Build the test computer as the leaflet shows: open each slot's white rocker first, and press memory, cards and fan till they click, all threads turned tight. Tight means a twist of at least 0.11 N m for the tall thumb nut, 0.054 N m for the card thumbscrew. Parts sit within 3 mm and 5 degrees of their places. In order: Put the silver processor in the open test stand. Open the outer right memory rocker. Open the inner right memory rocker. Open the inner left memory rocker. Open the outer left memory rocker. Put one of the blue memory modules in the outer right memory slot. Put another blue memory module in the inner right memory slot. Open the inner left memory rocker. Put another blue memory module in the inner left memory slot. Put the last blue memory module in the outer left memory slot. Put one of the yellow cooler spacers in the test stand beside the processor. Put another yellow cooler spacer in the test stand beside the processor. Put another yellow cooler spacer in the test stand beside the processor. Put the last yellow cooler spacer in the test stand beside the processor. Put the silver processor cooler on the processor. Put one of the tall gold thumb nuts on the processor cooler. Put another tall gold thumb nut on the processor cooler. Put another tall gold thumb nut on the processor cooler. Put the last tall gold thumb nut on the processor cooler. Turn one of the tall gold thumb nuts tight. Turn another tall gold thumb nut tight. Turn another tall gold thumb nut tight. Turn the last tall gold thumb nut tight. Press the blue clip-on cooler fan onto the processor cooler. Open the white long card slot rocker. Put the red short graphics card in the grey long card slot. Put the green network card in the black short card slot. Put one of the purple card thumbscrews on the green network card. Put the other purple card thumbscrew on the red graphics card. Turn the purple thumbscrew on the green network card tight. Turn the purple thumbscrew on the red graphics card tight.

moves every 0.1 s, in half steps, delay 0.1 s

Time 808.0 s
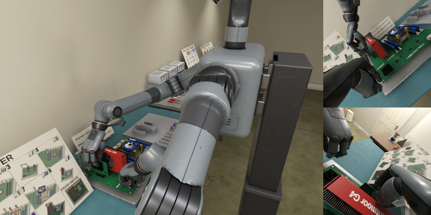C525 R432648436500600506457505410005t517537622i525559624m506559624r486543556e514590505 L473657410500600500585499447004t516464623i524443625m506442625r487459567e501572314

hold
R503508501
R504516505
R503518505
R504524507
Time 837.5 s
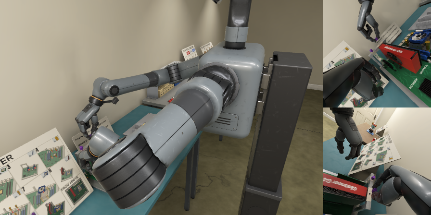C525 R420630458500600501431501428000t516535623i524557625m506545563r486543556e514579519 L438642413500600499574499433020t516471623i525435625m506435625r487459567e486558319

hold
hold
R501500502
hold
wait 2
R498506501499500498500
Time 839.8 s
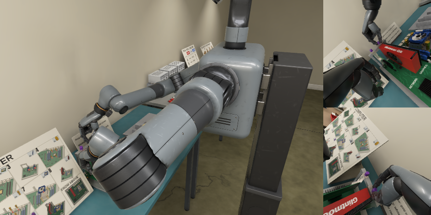C525 R420635459501600498400501495000t517535623i524558625m506545563r486543556e519589515 L438642413500600499574499433020t516471623i525435625m506435625r487459567e486558319

R505502502501604502500e479520426
R504502503503572501500
R501500502503530501500
hold
hold
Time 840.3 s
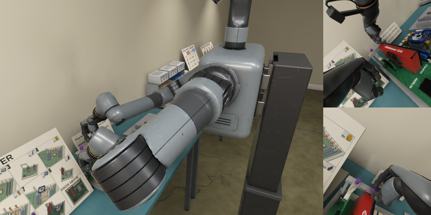C525 R421635459498600498416499555000t517535623i524557625m506545563r486543556e516594501 L438642413500600499574500433020t516471623i525435625m506435625r487459567e486558319

Rt503510497i499489496
Rt501504499i500495499
Rt499500500i500501500
Rt500499500i500501500
Rt500499500i500502500
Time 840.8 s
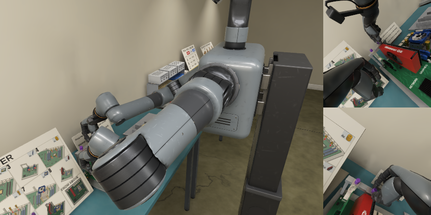C525 R421635459498600499416499555002t516533624i525558625m506545563r486543556e516594501 L438642413500600499574500433020t516471623i525435625m506435625r487459567e486558319

R501502502t500498500i500502500
Rt500497500i500503500
hold
Ri500502500m500499504r500499504
Rm500498507r500498506
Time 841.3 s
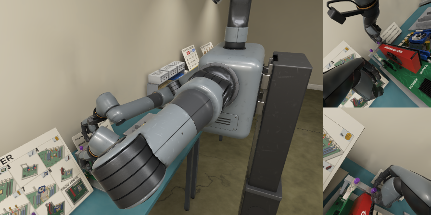C525 R421636459498600499416499555007t516530624i525562625m506545563r486543557e516594501 L438642413500600499574499433020t516471623i525435625m506435625r487459567e486558319

R500498500i500501500m500499509r500498507
R500484500r500499505
R500466500m500501505r500500504
R507462510500496500500
R517470521500490500500r500500502
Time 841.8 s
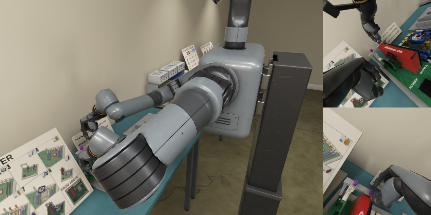C525 R421631459498600499416499554007t516530624i525563625m506544574r487540565e515594501 L438642413500600499574499433020t516471623i525435625m506435625r487459567e486558319

R526480534502484499500
R532484547502478499500
R541486562500474500500e551502577
R554488574499468498500e566498590 L499498503
R560488582499464498500e580494590 L489492519500494500500
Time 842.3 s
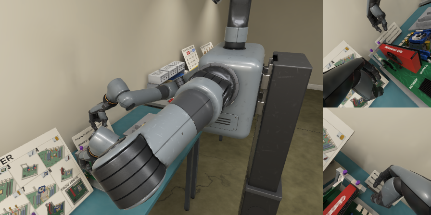C525 R430626472498600499407499537007t516530624i525563625m506544574r487540567e524594515 L438642413500600499574499433020t516471623i525435625m506435625r487459567e486558319

R560488586500464500500e586486585 L473482540500486500500
R561492588502464499500 L456474559500482500500
R561494588502464499500 L446468573498478501500e446546558
R560492586499464498500 L443466579498476501500e444548567
R560492586499462498500 L445466578500476500500e447546575
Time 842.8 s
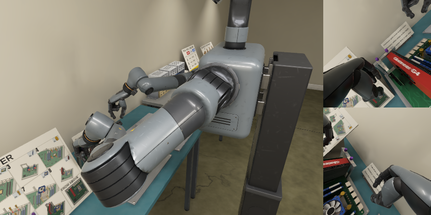C525 R446623495499600500400499503007t516530624i525563625m506544574r487540567e547590538 L428636427500600499583499445020t516471623i525435625m506435625r487459567e478567328

R559492585500464500500 L451472568500478500500e456536570
R557490581500466500500 L458480556501482502500
R549492568501472497500 L467492543501486502500
R536494551501478497500 L476504532499488503500
R519496531499486498500 L485518519
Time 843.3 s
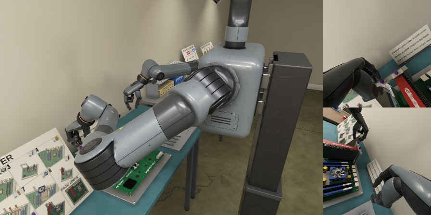C525 R462621516500600500404500473007t516530624i525563625m506544574r487540567e570574550 L416631444500600499592499460020t516471623i525435625m506435625r487459567e467576346

R506498513 L493530508
R501500502500500500500 L498526501
hold
hold
hold
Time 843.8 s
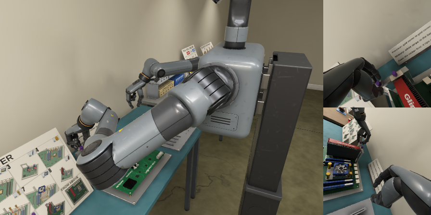C525 R463621518500600500405500469007t516530624i525563625m506544574r487540567e573571551 L415636445500600498592500462020t516471623i525435625m506435625r487459567e466580350

hold
Lt500499500i500501500m500502500
L500502500t500496500i500505500m500506500
L500502500
L500502500502504499500t500496500i500505500m500506499
L500500500500506500500t500496500i500505500m500506499
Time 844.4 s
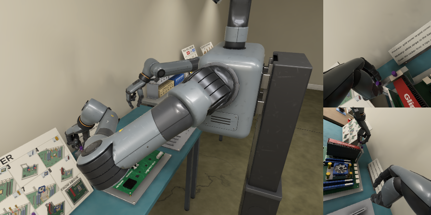C525 R463621518500600500405500469007t516530624i525563625m506544574r487540567e573571551 L415636445500600499592500461011t516468623i525439625m506441625r487459567e466580350

L500500500500510500500i500505500m500505500
L500500500500516500500t500497500m500499500
L502500499500528500500i500501499m500501499
L502500499499558498500t501492498i500504499m500504498r500500498
L501500497499586498500t501490497i500505498m500506498r500500497e487440478
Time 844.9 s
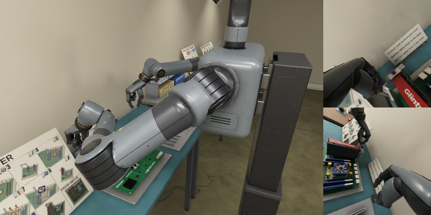C525 R463621518500600500405500469007t516530624i525563625m506544574r487540567e573571551 L415637445500600498583499444006t516465624i524443625m506443624r487459567e466578348

L501500497502588499500i500506498e479424488
L501500497502578499500t501489496i500506497m500506497r500500497
L498500496499574498500t501487495i499507497m500507496r500500497
L498500496499572498500
L499498498499572498500m500507497r500500497
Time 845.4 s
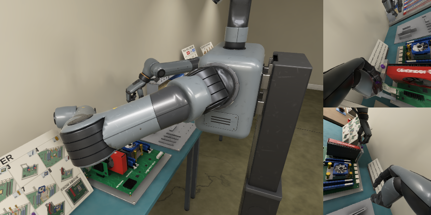C525 R463621518500600500405500469007t516530624i525563625m506544574r487540567e573571551 L414637445500600498520498402003t517463623i524443624m506444624r487459562e461562347

L499498498499578498500
L499498498501592497500
L499498498501600497500r500499497
L500498500499602498500
L500498500498604501500
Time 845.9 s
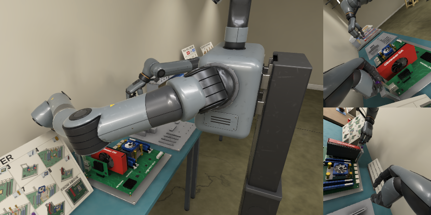C525 R463621518500600500405500469007t516530624i525563625m506544574r487540567e573571551 L414637445500600499442500419003t517463623i524443624m506444624r487459558e456566362

L500498500498604501500e485490625
L500498500497604499500t500488496r500499499
L500498500496602500500
L500498500496596500500
L500496500496586500500
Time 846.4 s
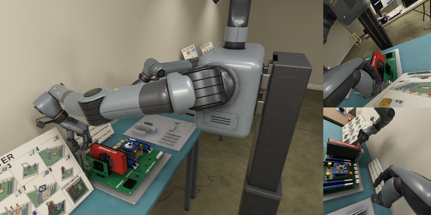C525 R463621518500600500405500469007t516530624i525563625m506544574r487540567e573571551 L414636445500600500400500501003t517464623i524443624m506445624r486458556e454565394

L502496499496564502500e510490548
L502496499498530501500
L502496499498508501500t500490496i500505498m500506497
Lt499492498i500504499m500505498
hold
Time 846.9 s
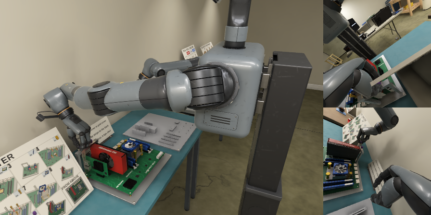C525 R463621518500600500405500469007t516530624i525563625m506544574r487540567e573571551 L414636445500600499407500538003t517464623i524444624m506445624r486457556e457564405

Lm500504498
Lt500491497
L501496497
L501494497
Lm500505497
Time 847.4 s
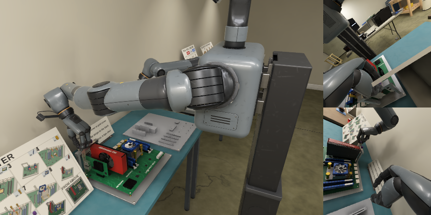C525 R463621518500600500405500469007t516530624i525563625m506544574r487540567e573571551 L414636445500600499407500538004t517465623i524444624m506444624r486457556e457564405

Lt500489496i500505498m500506497
Lt500487496i500506498m500507497
Lt500489496i500505498m500506497
L502496499500498500500t500496499i500502500m500502499
L502496499500496500500t500501500i500499500m500499500
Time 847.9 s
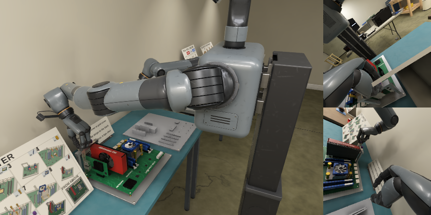C525 R463621519500600500405500469007t516530624i525563625m506544574r487540567e573571551 L414636445500600498407500537004t516465623i524444624m506444624r486457556e457564405

L502494499500494500500t500501500i500498500m500498500
L502494499500492500500t500502500i500498500m500498500
L502496499500484500500t500502500i500497500m500498500
L500500500500474500500t501505500i501494500m500494500r500500501
L499500498500446500500t501505500i501494500m500494500r500501505
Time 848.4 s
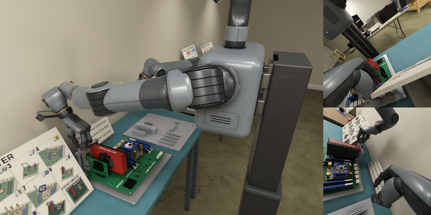C525 R463621518500600500405500469007t516530624i525563625m506544574r487540567e573571551 L414635445500600498404500527010t516468624i525441624m506441625r486457556e456564403

L501500497500414500500t501503500
L503500496503400501500r500501505e480504385
L503500496503398501500t500499500r500501505
L503500496502396499500r500501505
L503498501502396499500e515496379
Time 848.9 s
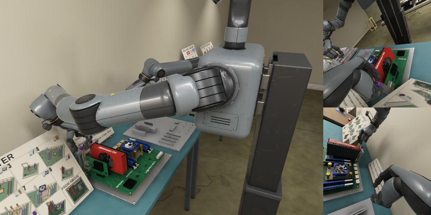C525 R463621518500600500405500469007t516530624i525563625m506544574r487540567e573571551 L414636444499600498415498448019t517471624i525436625m506436625r487459564e453565381

L503500501503398501500
L504500500503400501500r500500501
L504500500503408501500e521472421
L502500499503416501500
L500502500503422501500
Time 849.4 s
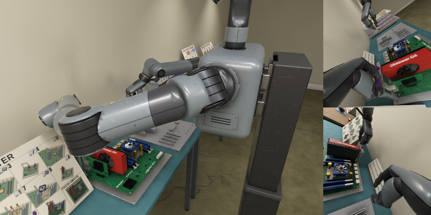C525 R463621518500600500405500469007t516530624i525563625m506544574r487540567e573571551 L414636444500600497490497401019t517471624i525436625m506436625r487460567e458561354

L504500503503428501500e518502464
L504500505503430501500e526542467
L504502505503426501500e532578478
L501500502501416502500
L500500500501408502500
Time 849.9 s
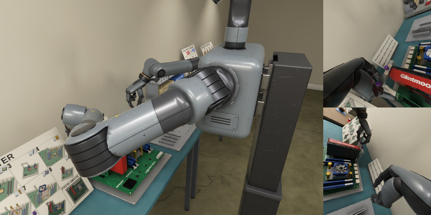C525 R463621518500600500405500469007t516530624i525563625m506544574r487540567e573571551 L415636445501600498557498418019t517471624i525436625m506436625r487460567e463567345

L499500503502414504500
L500500504499432503500
L499500503499464503500
L500500500
hold
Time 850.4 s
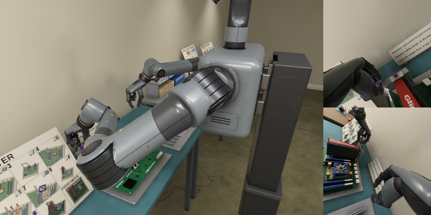C525 R463621519500600500405500469007t516530624i525563625m506544574r487540567e573571551 L414635445500600499593500463019t517471624i525436625m506436625r487460567e466579349

hold
hold
hold
L499502503
L499504503
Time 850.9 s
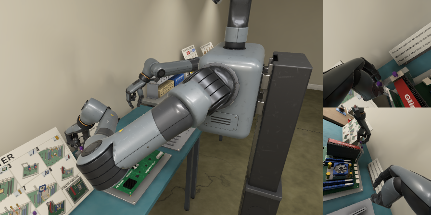C525 R463621518500600500405500469007t516530624i525563625m506544574r487540567e573571551 L414635445500600499593500462019t517471624i525436625m506436625r487460567e466579349

L500502500
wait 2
Lt500499500i500501500m500502500
L503502501t500495500i500505500m500505500
Lm500505500
L500502500500504500500t500495500i500505500m500506500
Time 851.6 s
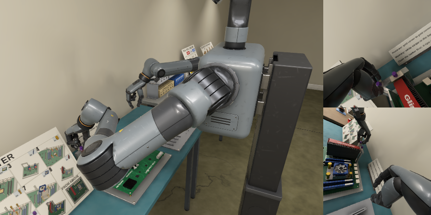C525 R463621518500600500405500469007t516530624i525563625m506544574r487540567e573571551 L414636445500600499593500462016t517470624i525437625m506438625r487460567e466580350

L500502500500506500500t500496500i500505500m500506500
L500500500500510500500t500496500i500505500m500506500
L500500500500518500500t500501500i500505500m500501499
L502500499499528498500t500496499i500502499m500503498
L502502499499558498500t501489496i500503498m500505497r500500498
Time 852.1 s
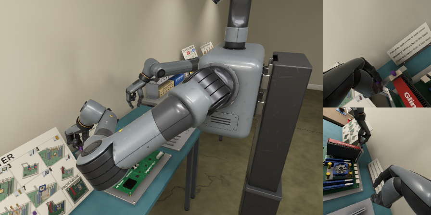C525 R463621518500600500405500469007t516530624i525563625m506544574r487540567e573571551 L414636446499600499589500454006t517466624i524443625m506444626r487460567e466579349

L501502497499586498500t501484495i500506497m500508497r500500497
L501500497500588500500t501487496i500505498m500507497e481432489
L501500497502580499500t500487496i500506498r500500497
L499500498499576498500t500486495i499507497m500508496r500500497
L499500498499576498500
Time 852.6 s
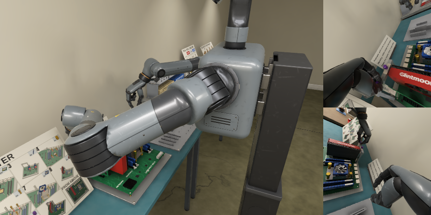C525 R463621518500600500405500469007t516530624i525563625m506544574r487540567e573571551 L415637445500600498540499408003t518463623i524444624m506444625r487460563e463565346

L499500498499576498500r500500497
L497498499499582498500
L499498498499594498500
L500498500501602497500r500499498
L498498501499604498500
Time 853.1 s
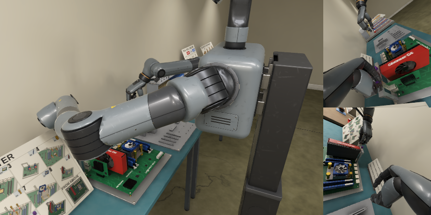C525 R463621518500600500405500469007t516530624i525563625m506544574r487540567e573571551 L414637445499600498464498407003t518463623i524443624m506444625r487459559e457565358

L498498501499604498500
L501498502497602499500r500499498e488486626
L501498502498602501500
L501498502498604501500
L501496502496596500500
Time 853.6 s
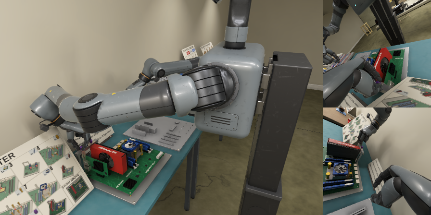C525 R463621518500600500405500469007t516530624i525563625m506544574r487540567e573571551 L414636445500600500403500477003t518463623i524443624m506444624r487458557e454566388

L501496502496582500500
L503496501496556500500
L502496499498526501500
L502496499498506501500
hold
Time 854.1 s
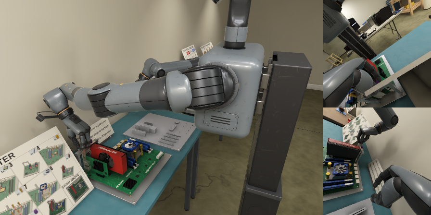C525 R463621518500600500405500469007t516530624i525563625m506544574r487540567e573571551 L413636445500600499407500538003t518463623i524443624m506444625r486458556e457565405

Lt498492497i500504499m500505498r500499500
Lt499496499i500502500m500502499
L502496499500498500500t501500500i500500499m500500499r500501500
L502496499500494500500t500501500i500499500m500499500r500501500
L502498499500492500500t500501500i500498500m500498500e496492495
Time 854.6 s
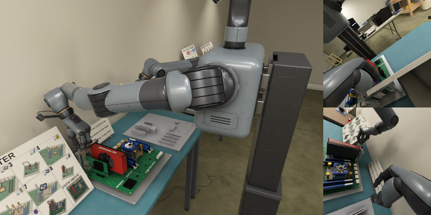C525 R463621518500600500405500469007t516530624i525563625m506544574r487540567e573571551 L413636445500600499407500537005t518464624i524443625m506444625r486457556e457565405

L502498499500486500500t500501499i500498500m500498500
L500496500500478500500t500502500i500497500m500496500
L502498499500454500500t500505500i500495500m500493500r500501504
L501500497500422500500t499505500r500501505
L501502497500404500500t499503500i500497500r500500507
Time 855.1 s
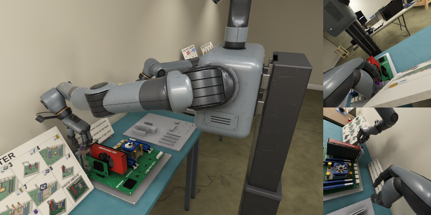C525 R463621519500600500405500469007t516530624i525563625m506544574r487540567e573571551 L414635445500600498401500516013t518468624i525439624m506439625r487458557e455564401

L501500497500398500500m500499500r500501506e491504382
L501500497503396501500i500499500r500501505
L504500498503396501500
L504498500502398499500e517490385
L503498501503398501500r500500501
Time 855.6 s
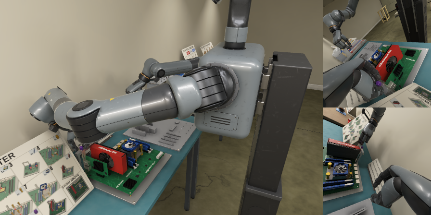C525 R463621518500600500405500469007t516530624i525563625m506544574r487540567e573571551 L414636445499600497429498429019t517471624i525436624m506435625r487460566e454566371

L502500499503404501500
L503502501503414501500
L503502501503422501500
L503500501503426501500
L504500503503430501500e524526466
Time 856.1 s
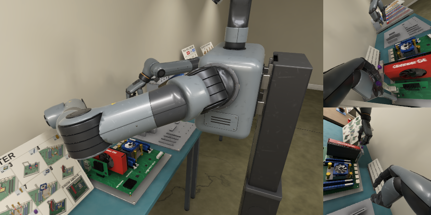C525 R463621518500600500405500469007t516530624i525563625m506544574r487540567e573571551 L414636445500600497507497400019t517471624i525436624m506435625r487460567e459560350

L504500505503428501500e533572473
L501500502501416502500e534588488
L498500501500406504500
L499500503502410504500
L500498504501426502500
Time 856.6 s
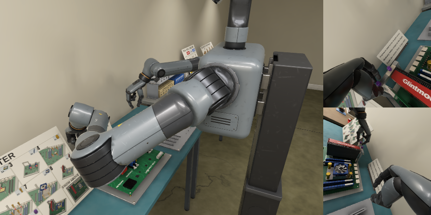C525 R463621518500600500405500469007t516530624i525563625m506544574r487540567e573571551 L415636445501600498574498433019t517471624i525436624m506435625r487460567e466575346

L499500503499456503500
L498502501499484503500
hold
hold
hold
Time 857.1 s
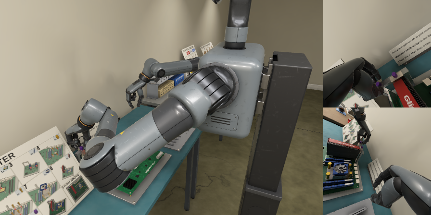C525 R463621518500600500405500469007t516530624i525563625m506544574r487540567e573571551 L414636446500600499593500463019t517471624i525436624m506435625r487460567e467582350

hold
Lt500495500i500504500m500505500
L502500499
L502502499500502500500t500495500i500504500m500505500
L500502500500504500500t500496500i500504500m500505500
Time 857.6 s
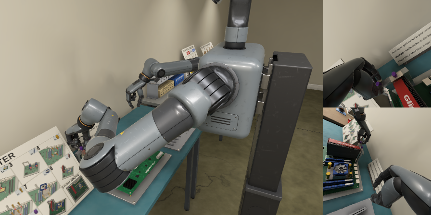C525 R463621518500600500405500469007t516530624i525563625m506544574r487540567e573571551 L415636446500600499593500463013t517468624i525438624m506439625r487460567e467582350

L500502500500506500500t500496500i500504500m500505500
L500500500500510500500t500498500i500504500m500506500
L500500500500518500500t500501500i500505500m500500499
L500500500500528500500t500497499i500501500m500503499
L502502499499558498500t500490497i500503499m500505498r500500498
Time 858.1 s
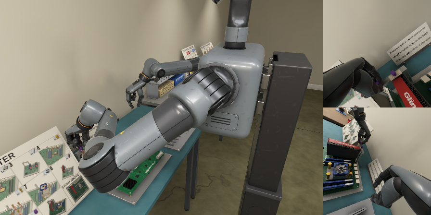C525 R463621518500600500405500469007t516530624i525563625m506544574r487540567e573571551 L414636446500600499589500454006t517466624i524443625m506443626r487460567e467581349

L503500496499586498500t501486496i500503498m500507497r500500497e486438476
L501500497500590500500i500504498e478424486
L499500498502580499500t501487496i500505498m500508497r500500497
L499500498499576498500t500485495i499507498m500508496r500500497
L499500498499576498500r500500497
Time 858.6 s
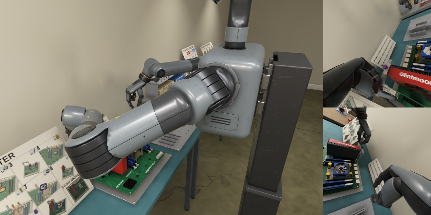C525 R463621518500600500405500469007t516530624i525563625m506544574r487540567e573571551 L415637445500600498540499408003t518463623i524443624m506443625r487460564e463566346

L497500499499576498500m500508496r500500497
L497500499499582498500r500500497
L498498501501594497500
L498498501501602497500r500499498
L498498501500604500500
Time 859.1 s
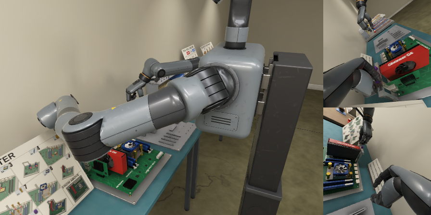C525 R463621518500600500405500469007t516530624i525563625m506544574r487540567e573571551 L414637444500600498464498407003t518463623i524444625m506443625r487460559e457566358

L499498503500604500500
L501498502497604499500t499486495r500499499e486486627
L501498502497604499500
L501498502497602499500
L501498502498594501500
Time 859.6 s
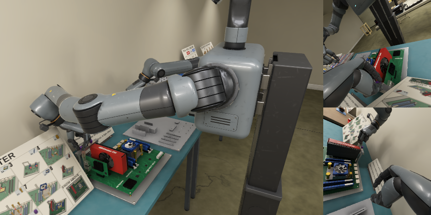C525 R463621518500600500405500469007t516530624i525563625m506544574r487540567e573571551 L414636444500600500403500477003t518463623i524444625m506443625r487458557e454566389

L501498502498584501500e517488576
L503496501497558499500
hold
L503498501498506501500
hold
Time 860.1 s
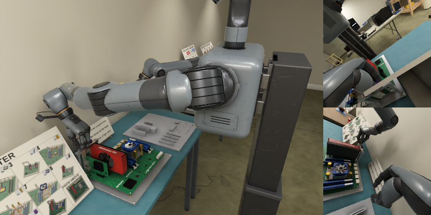C525 R463621519500600500405500469007t516530624i525563625m506544574r487540567e573571551 L413636445501600499407501537003t518463624i524444625m506444625r487458557e457564405

Lt499486495r500499499
L503498501498498501500t499493498i500503499m500504499
L503498501498496501500t501500500i500499500m500499500r500501500
L503496501500494500500t500501500i500499500r500501501
L502496499500492500500t500501500i500498500m500498500
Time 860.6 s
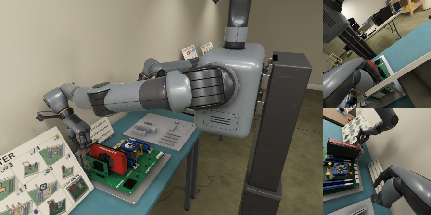C525 R463621518500600500405500469007t516530624i525563625m506544574r487540567e573571551 L413636445500600499407500537004t518464624i524443625m506443625r486457556e457564405

L502498499500486500500t499501500i500498500m500498500
L500498500500480500500t500502500i500497500m500496500
L502498499500456500500t499506499i501494500m500493499r500501504
L501500497500422500500t499506499m500495499r500501505
L500500496500402500500t499504500m500497500r500502506e484506399
